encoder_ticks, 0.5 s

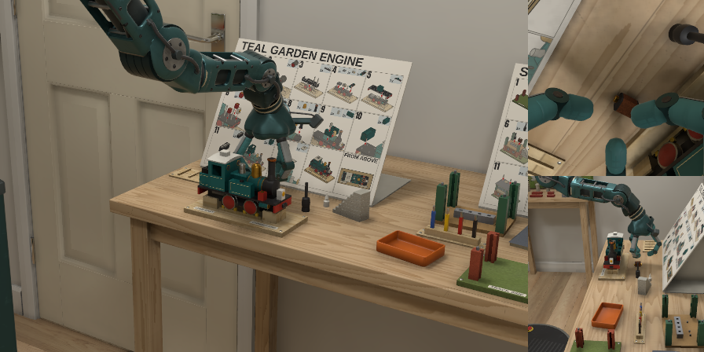R joints -5 32 49 12 -42 162, 610 59 845, 0 0 -100, -96 -29 0, 34, tips 0 -30 140, 20 12 135, -20 11 135. Torso joints 787. Base. Camera -600 -1058 1433, 69 64 -33, 69 -73 2
1994,2414,2604,2183,1566,3888,34,0,-30,140,20,12,135,-20,11,135,787,0,0,2048

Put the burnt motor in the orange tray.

1995,2407,2630,2178,1546,3893,35,0,-26,137,22,13,136,-22,13,137,777,0,0,2048
